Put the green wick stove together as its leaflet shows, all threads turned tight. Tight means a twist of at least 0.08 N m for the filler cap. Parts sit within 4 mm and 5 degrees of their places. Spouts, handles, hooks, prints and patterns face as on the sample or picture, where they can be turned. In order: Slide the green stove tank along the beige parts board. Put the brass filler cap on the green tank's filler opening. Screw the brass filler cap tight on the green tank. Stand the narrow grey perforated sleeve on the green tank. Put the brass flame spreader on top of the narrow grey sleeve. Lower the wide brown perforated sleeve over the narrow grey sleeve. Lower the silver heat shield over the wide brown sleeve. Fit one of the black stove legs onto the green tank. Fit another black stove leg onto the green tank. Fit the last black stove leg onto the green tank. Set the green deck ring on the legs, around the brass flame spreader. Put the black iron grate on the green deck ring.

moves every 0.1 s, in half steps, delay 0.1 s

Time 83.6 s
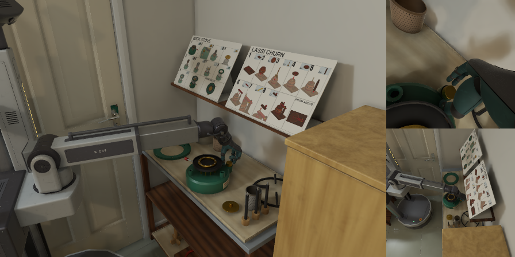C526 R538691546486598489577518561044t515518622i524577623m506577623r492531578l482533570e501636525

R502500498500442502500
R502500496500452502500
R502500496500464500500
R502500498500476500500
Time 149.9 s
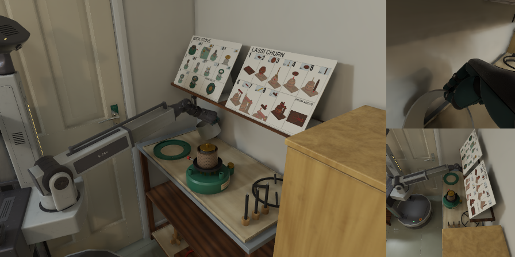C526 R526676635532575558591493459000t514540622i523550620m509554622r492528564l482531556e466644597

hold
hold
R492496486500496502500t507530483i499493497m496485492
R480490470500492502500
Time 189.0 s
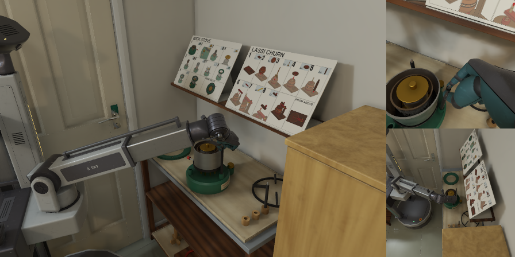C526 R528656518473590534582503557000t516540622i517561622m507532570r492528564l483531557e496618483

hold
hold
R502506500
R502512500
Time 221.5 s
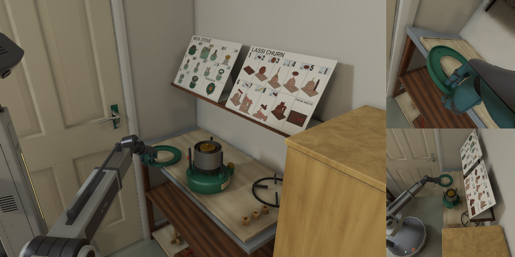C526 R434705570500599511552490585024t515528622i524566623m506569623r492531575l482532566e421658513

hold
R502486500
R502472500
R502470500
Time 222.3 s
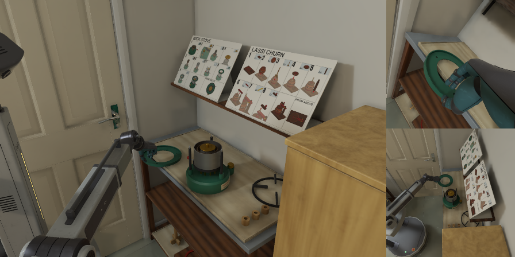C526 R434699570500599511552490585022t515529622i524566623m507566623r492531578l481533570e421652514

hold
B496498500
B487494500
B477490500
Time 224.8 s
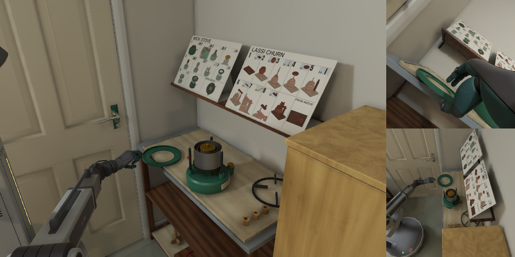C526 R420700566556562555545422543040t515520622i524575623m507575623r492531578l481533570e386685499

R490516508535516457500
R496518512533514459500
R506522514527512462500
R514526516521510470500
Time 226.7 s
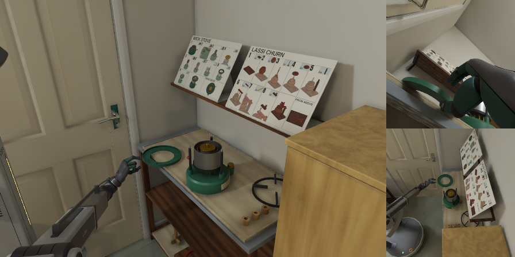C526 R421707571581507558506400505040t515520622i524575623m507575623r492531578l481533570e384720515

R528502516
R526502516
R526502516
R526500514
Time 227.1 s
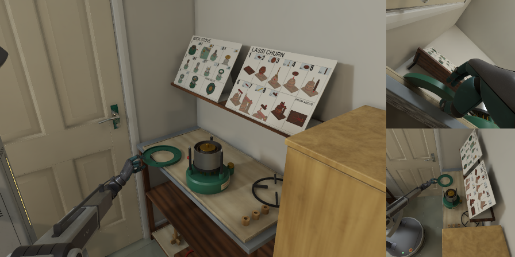C526 R427708575582507557506400505040t515520622i524575623m507575623r492531578l481533570e388721519

R522500512
R518500510
R512500506
hold
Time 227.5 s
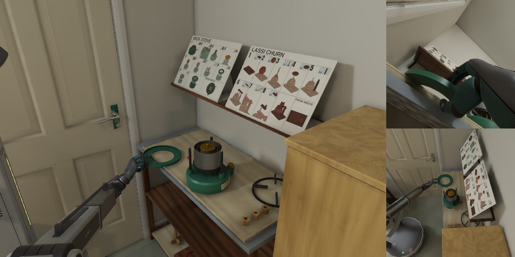C526 R430708578581507558506400505040t515520622i524575623m507575623r492531578l481533570e392721522

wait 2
Rt500504500i500497500m500496500
Rt500505500i500496500m500494500
Rt500505500i500496500m500494500
Rt500504500i500496500m500494500
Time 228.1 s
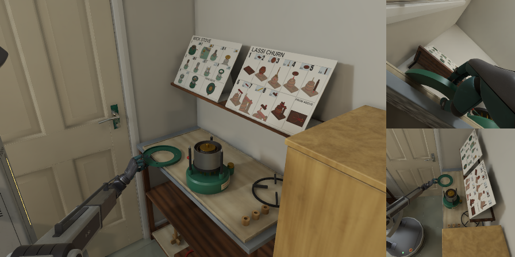C526 R431708578581507558506400505032t515524622i524572623m507570623r492531578l481533570e392721522

Rt500504500i500496500m500494500
Rt500504500i500496500m500494500
Rt500504500i500496500m500494500
Rt500504500i500496500m500494500
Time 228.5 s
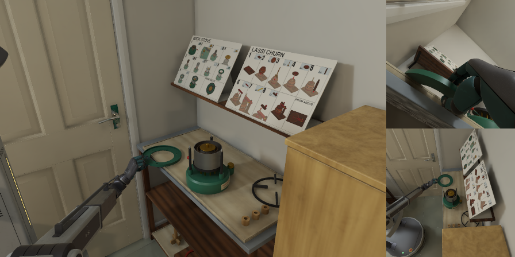C526 R431708578581507558506400505022t515528622i524567623m507563623r492531578l481533570e392721522

Rt500504500i500496500m500494500
Rt500504500i500496500m500494500
Rt500505500i500496500m500494500
Rt499505500i500496499m500495499
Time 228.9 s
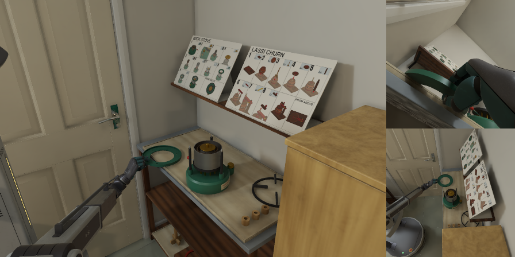C526 R431708578581507558506400505011t516533622i524562623m507556623r492531578l481533570e392721522

Rt499504500i500495499m500499499
Rt500505500i500501500
Rt500505500i500504501
Rt501510496i499497499m499493497r500500498l501500499
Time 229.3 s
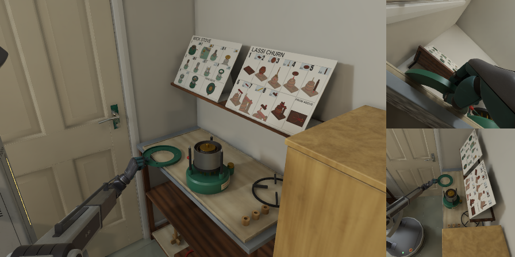C526 R431708578581507558506400505005t515537622i524561623m507555623r492531578l481533570e392721522

Rt503520490i498488497m498487494r500499496l501499497
Rt504528483i498485495m498482490l502499496
Rt504527484i498488496r500499496l502499496
Rt505529484m499483491r500499496l502500496
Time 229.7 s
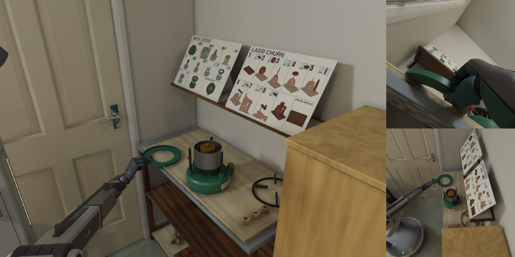C526 R431708578581508558506400505000t515539621i523556621m505552622r492530575l483532567e392721522

R502498498500500498500i499493498r500499496l501499496
Rr500499496l501499496
Rt504530484r500499496l501499496
R502490500i498491497r500499496l501500497
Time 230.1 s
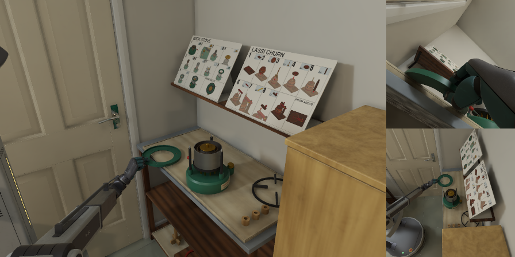C526 R431708578582507557505400505001t515539621i523557622m507552623r492529571l484530562e392721522

R502476500r500499496l500500497
R502462500t504530484r500499496
R502452498
R502448498
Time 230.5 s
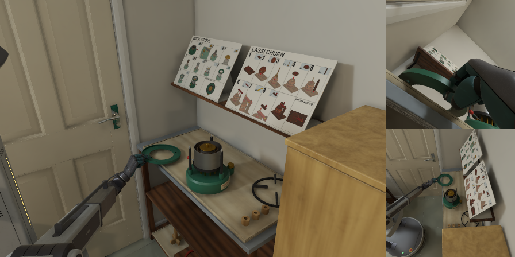C526 R431704578582508557505400505001t515539622i522558622m507552623r492528567l483530558e392717522

R502448498r500501498l500501499
R502454498
R502462498
R502476500t503529484r500501498
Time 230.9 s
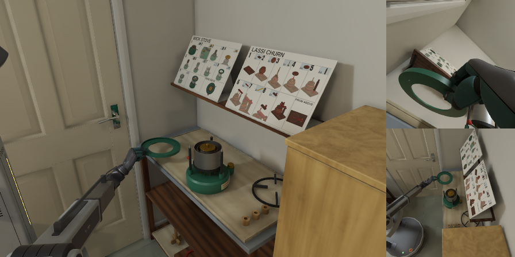C526 R431693578582508557506400505001t515539622i522558622m507552623r492528565l483531556e392708521

R502488500
hold
hold
R508486496502504498500
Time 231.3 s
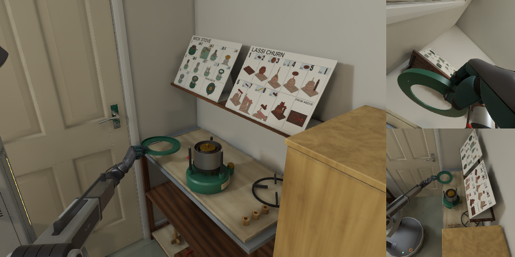C526 R431690578582508557505400505001t515539621i522558622m507552623r492529564l483531556e392705521

R516474494502512498500
R524460494502518498500
R528452492502522498500
R532448491502524498500
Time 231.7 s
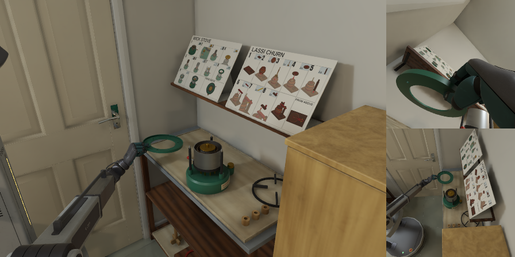C526 R435684577587507549505400504001t515538621i522558622m507552623r492529564l483531556e393702523

R534448489502524498500
R534448489502524496500
R534450489500524496500
R536450487500524498500
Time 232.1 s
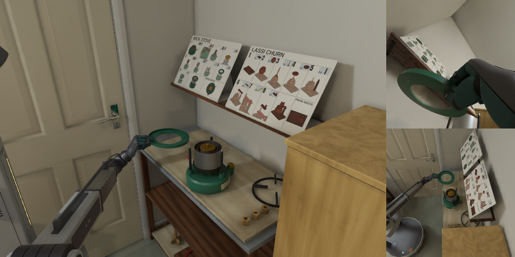C526 R442673574594505533505400503001t515538621i522558622m507552623r492529564l483531556e395693528

R540452485502524498500
R542452485502526496500
R542454483500526496500
R544456481500524496500
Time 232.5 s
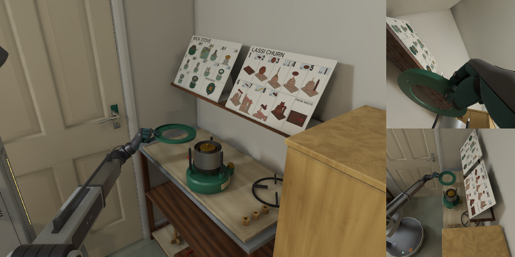C526 R450663571599504515504400502001t515539621i522558622m507552623r492529564l483531556e400685533

R546460477502524496500
R548460475502524496500
R550462475500524498500
R555464471500524498500
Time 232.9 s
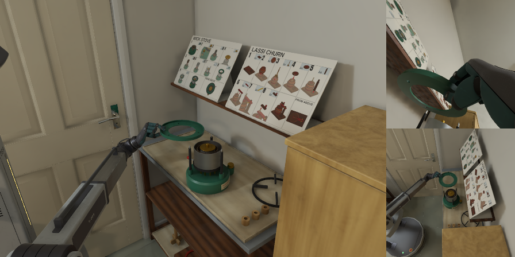C526 R458656566600503499503400501001t515539621i522558622m507552623r492529564l483531556e407678537

R557466469500524496500
R559468467500526496500t502530484i500491497l501500501
R559472467500524498500
R559474465500524498500
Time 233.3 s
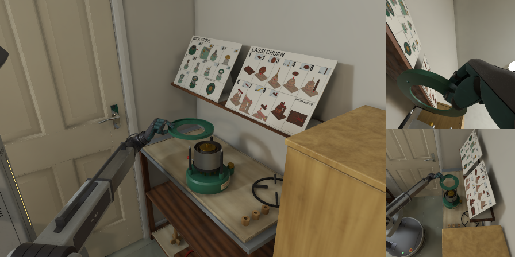C526 R472648558598502479502400501001t514539621i523557622m507552623r492529564l483531556e417672539

R559476463498524496500i498493498
R561480461498522496500
R561486461500522498500
R555498465500520498500i499491497m497483490
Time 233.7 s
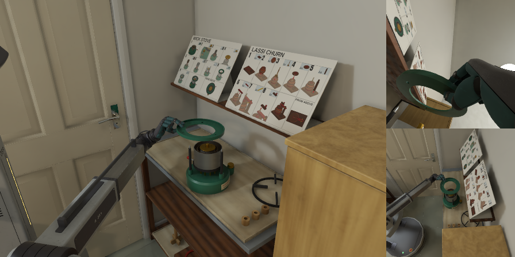C526 R484643549593501462501400501002t514539621i523559622m507552623r492529564l483531556e430668540

R545512471498516498500
R528520482498510498500
R514522490500506498500
R506514496
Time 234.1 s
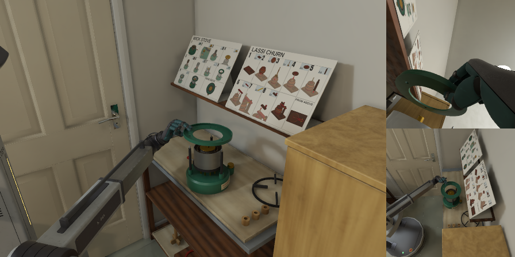C526 R492646544588500453501400502001t514539621i524557621m507552623r492529564l483531556e439670539

hold
hold
hold
R500512500500500496500
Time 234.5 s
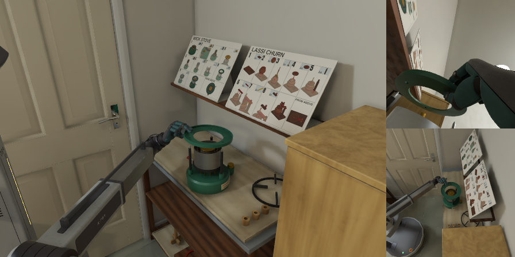C526 R492648544588500452501400501001t514539621i524557621m507552623r492529564l483531556e440672540

R500524502502502492500
R500528502502502490500
R500524500502502490500
R500512498
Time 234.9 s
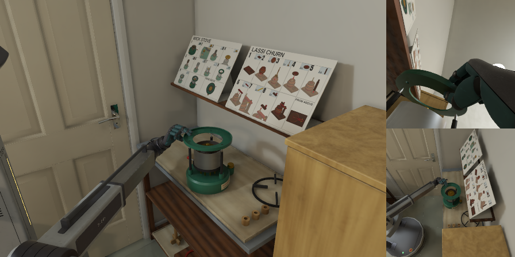C526 R491652544587496451496400500001t514539621i524557621m507552623r492529564l483531556e441677541

Rt504530484i498493498m497482489
hold
hold
R504508498502500500500
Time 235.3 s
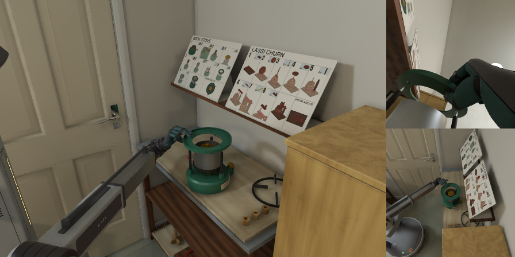C526 R491653544587495451494400499001t514539621i523559622m506552623r492529564l483531556e442679541

R504516498502500502500
R502518498
R502514498
R502514498
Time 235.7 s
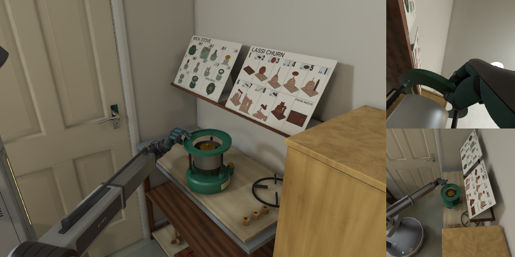C526 R491657544587497451496400498001t515539621i523558622m506552623r492529564l483531556e441681542

R502514500
R502508500
R502502498
hold
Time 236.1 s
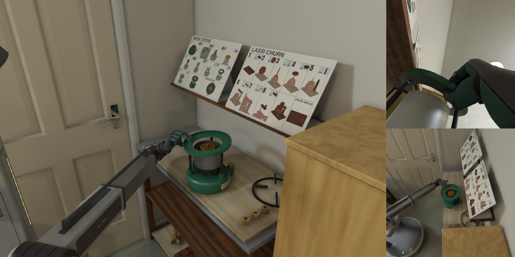C526 R491659544587497451495400498000t515539621i523557622m506552623r492529564l483531556e441684542

hold
hold
hold
hold
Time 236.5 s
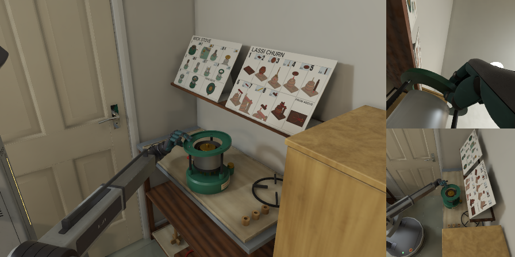C526 R491659544587497451495400499000t515539621i523557622m506552623r492529564l483531556e441684542

R502492500
R502484500
R502480498
R502482498
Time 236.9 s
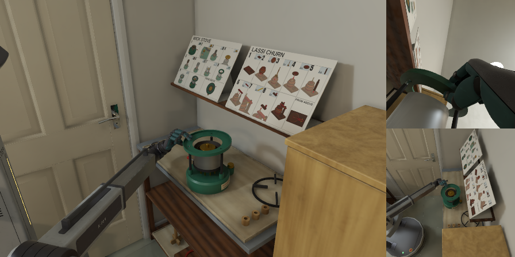C526 R491657544587497451496400498001t515539621i523558622m506552623r492529564l483531556e441683542

hold
hold
R502498498
hold
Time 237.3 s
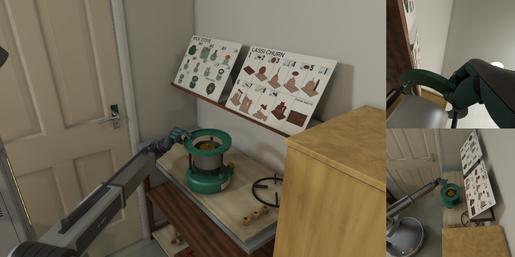C526 R491656544587497451496400498001t515539621i523558622m506552623r492529564l483531556e441681542

hold
R502496500496498502500
R502492500492496504500
R502490498492494504500
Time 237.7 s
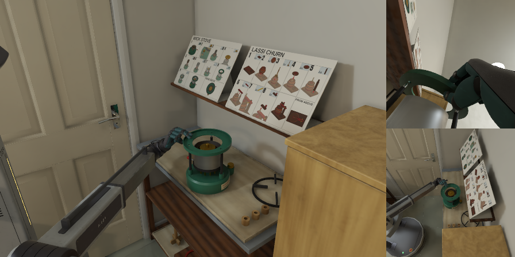C526 R491655544588498452497400500001t515539621i523559622m506551623r492529564l483531556e441680541

R502492498494496502500
R502496498496498500500
hold
hold
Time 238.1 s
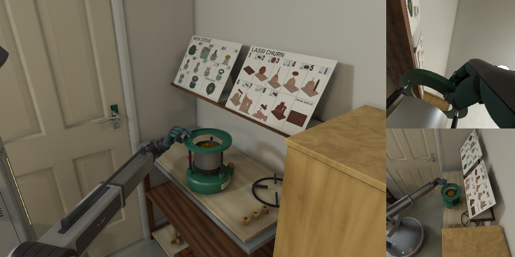C526 R491654544589498454499400503001t515539621i523559622m506552623r492529564l483531556e440679539

R502506500498502500500
R502512500500504498500
R502514500500504498500
R502514498
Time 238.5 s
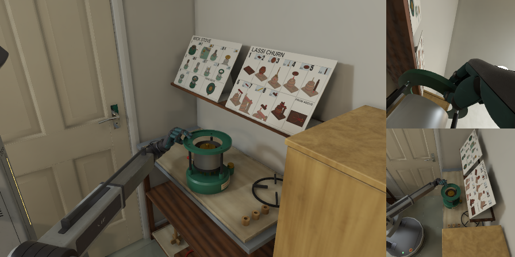C526 R491656545588497453499400504001t515539621i523559622m506552623r492529564l483531556e440680539

R502514498
R502512498
hold
hold
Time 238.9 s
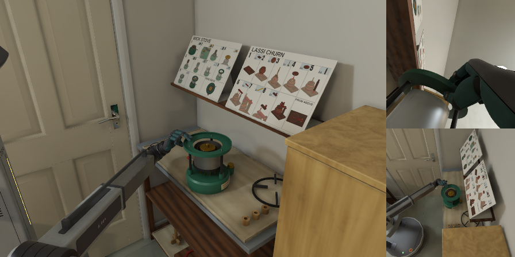C526 R491659544588497452499400504001t515539621i523559622m506552623r492529564l483531556e440683540

hold
R502500500500500500500t501516493i500496499m499491495
Rt500501500i500499500m500501500r500499500l501500500
Rt500499500i500501500r500501500l499500500
Rr500500499l499500500
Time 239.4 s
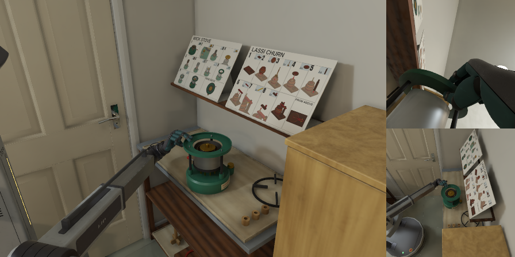C526 R491659545588498452499400503003t515538622i524560622m506552623r492529564l483531556e440683540

Rt500500499i500502500m500501500r500500499l500500501
Rt500500499i500504500l501500500
Rt500496499i500507500m500505500r500500501l501500501
Rt500491500i500511500m500512500r499501505l500500506
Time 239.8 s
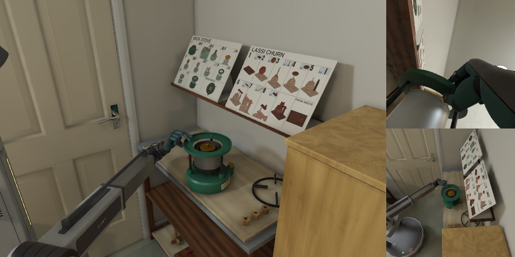C526 R491659545588497452499400504008t515535622i523563623m506554623r493529564l483531556e440683540

Rt500489500i500511500m500514500r499501506
Rt500490500i500511500m500515500l500501510
Rt500494500m500509500r500500506l500501505
Ri500503500r500500505l499502504
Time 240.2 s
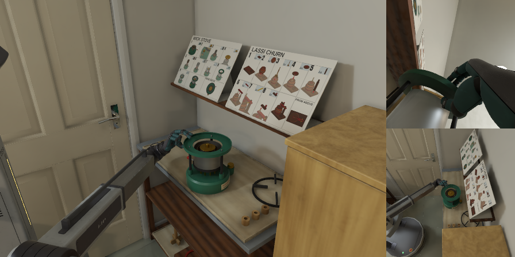C526 R491659545588497452499400504034t515524621i524577623m506570623r492530571l482531564e440683540

Ri500499500r500500504l500501502
Ri500498500r499502504l500500505
Ri500497500l500500504
Rl500500502
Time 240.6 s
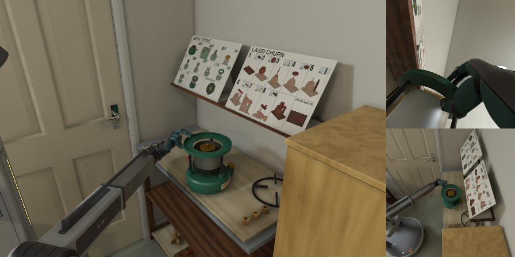C526 R491659545588497452499400504038t514522621i523577623m506573623r491531577l482532569e440683540

Ri500497500l500500501
hold
hold
R490500506
R476500514
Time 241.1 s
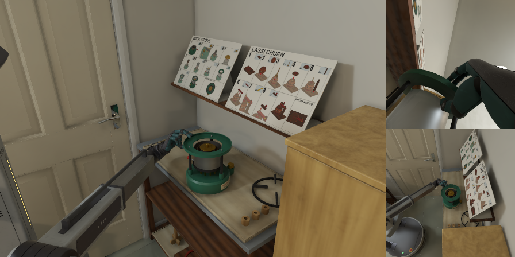C526 R491659545588497452499400504036t514522622i523573623m506573623r491532578l482532570e440683540

R464500519
R460500521
R466500517
R478500514
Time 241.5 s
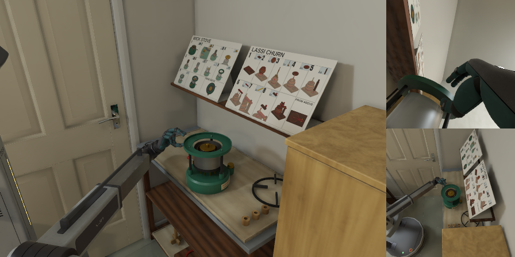C526 R484659549588497452499400504036t514522622i523573623m506573623r491532578l482532570e434684544

R490500506
hold
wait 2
Rt500499501i500501501
Rt501493502i499509501m499493497
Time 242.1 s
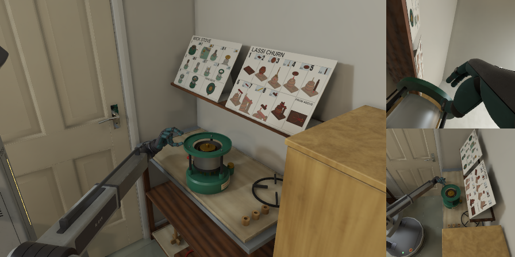C526 R480660550588497452499400504036t514522622i523573623m506573623r491532578l482532570e431684546

Rt500482502i496520499m498479488
Rt501477501i496525496m499470475
Rt501478499i495521495m501473470
Rt500484498i495512496m501485481
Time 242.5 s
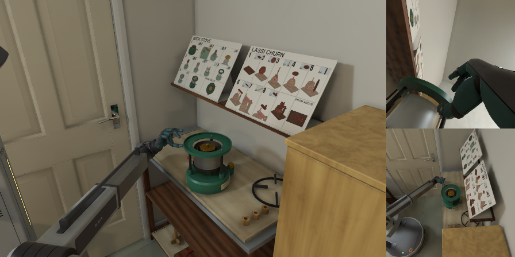C526 R480660550588497452499400504047t515510624i521587623m505558616r491532578l482532570e431684546

Rm501494491
Rm500498494
hold
R504496500502496502500t500503500i500497501
